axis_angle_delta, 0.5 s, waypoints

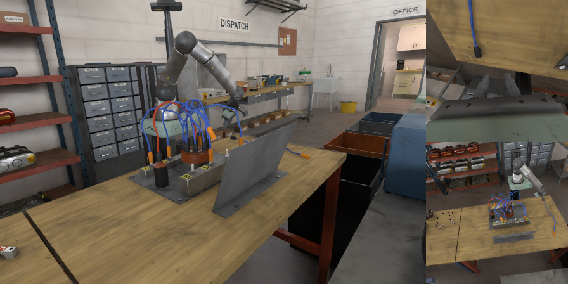R 332 203 115, -49 16 -86, 12 -96 -25, 35. Base. Camera 1258 -888 444, -66 69 -29, 73 68 -5

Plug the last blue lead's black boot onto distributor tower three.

position: -0.6 8.8 -6.7; rotation: -0.86 0.50 -0.10 17.7
base: 0.0 0.0 0.0
